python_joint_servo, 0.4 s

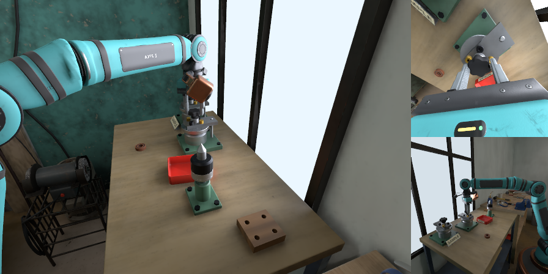R joints -56 17 73 0 90 152, 485 641 129, 0 0 -100, 99 -10 0, 47. Camera 602 -97 437, -9 87 -49, 100 9 -1
arm.servo_j([-0.986, 0.297, 1.282, 0.002, 1.562, 2.657])
arm.gripper.move(0.047)

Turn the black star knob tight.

arm.servo_j([-0.986, 0.297, 1.280, 0.002, 1.565, 2.674])
arm.gripper.move(0.059)
